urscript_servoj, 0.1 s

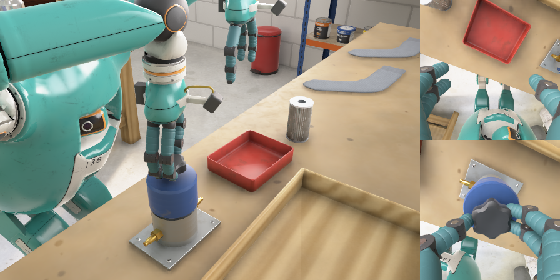R joints -21 138 75 107 -56 91 -38, 421 -202 1000, -1 -1 -100, 12 -99 1, 37, tips 0 -28 145, 12 27 146, -12 27 146. L joints 149 55 -81 91 -57 101 -18, 460 59 1072, 0 0 -100, 0 -100 0, 100, tips 0 59 146, 12 -58 146, -12 -58 146. Torso joints 348. Base. Camera 653 -664 1365, -28 80 -54, 94 33 -1
servoj([-0.3582, 2.4139, 1.3143, 1.8730, -0.9716, 1.5954, -0.6711]) # right
rq_move(179) # right
set_thumb([0.000, -0.028, 0.145]) # right
set_index([0.012, 0.027, 0.146]) # right
set_middle([-0.012, 0.027, 0.146]) # right
servoj([2.6062, 0.9532, -1.4152, 1.5933, -1.0029, 1.7669, -0.3104]) # left
rq_move(54) # left
set_thumb([0.000, 0.059, 0.146]) # left
set_index([0.012, -0.058, 0.146]) # left
set_middle([-0.012, -0.058, 0.146]) # left
set_torso([0.348])
set_base([0.000, 0.000, 0.0000])

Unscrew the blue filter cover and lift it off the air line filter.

servoj([-0.4152, 2.4018, 1.3871, 1.8727, -0.9906, 1.6220, -1.1356]) # right
rq_move(209) # right
set_thumb([0.000, 0.005, 0.130]) # right
set_index([0.012, 0.001, 0.137]) # right
set_middle([-0.012, 0.001, 0.138]) # right
servoj([2.6072, 0.9531, -1.4149, 1.5932, -1.0024, 1.7676, -0.3099]) # left
rq_move(53) # left
set_index([0.012, -0.059, 0.146]) # left
